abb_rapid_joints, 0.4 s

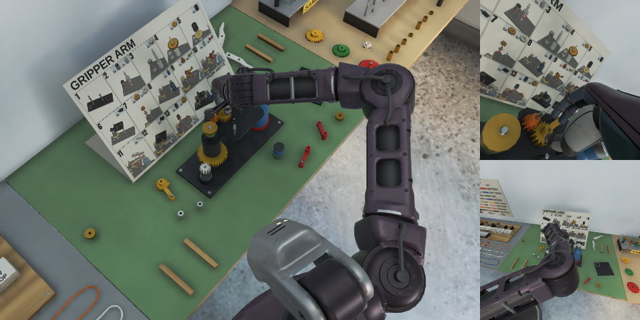R joints 106 41 -117 96 59 -57 74, 605 -176 174, 7 -4 -100, 99 -9 7, 22, tips 12 22 104, 20 56 105, 5 56 105, -8 34 55, -18 33 50. Torso joints 608. Base. Camera -8 121 1022, 46 -26 -85, -49 -87 0
MoveAbsJ [106.0,41.4,-116.7,96.2,58.6,-56.5,74.1], vmax, fine, tool0;
g_MoveTo 21.6;
Set_thumb [12.5,21.8,104.1];
Set_index [20.5,55.8,105.3];
Set_middle [5.0,56.3,105.2];
Set_ring [-8.1,33.7,55.3];
Set_little [-17.6,32.8,49.7];
Set_torso [608.5];
Set_base [0.0,0.0,0.0];

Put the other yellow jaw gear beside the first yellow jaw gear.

MoveAbsJ [105.9,41.2,-116.9,96.1,58.4,-56.4,74.3], vmax, fine, tool0;
g_MoveTo 21.5;
Set_thumb [12.4,22.0,104.1];
Set_index [20.4,55.9,105.3];
Set_middle [4.9,55.5,105.3];
Set_ring [-8.2,33.7,55.2];
Set_little [-17.8,33.2,49.5];
Set_torso [612.6];
Set_base [0.0,0.1,0.0];
